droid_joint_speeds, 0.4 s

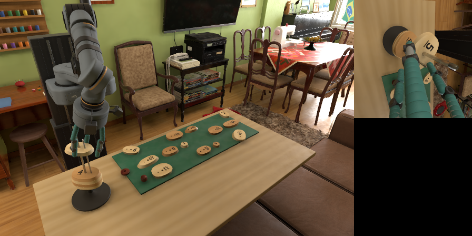R joints -16 28 39 91 -37 80 22, 517 -90 1046, -32 -17 -93, -70 -62 35, 67. Torso joints 865. Base. Camera 1218 -214 1526, -70 51 -49, 59 81 -1

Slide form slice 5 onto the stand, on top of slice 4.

[-0.05, 0.06, 0.21, 0.07, 0.08, -0.34, 0.18, 0.48, 0.000, 0.000, 0.000, 0.000]
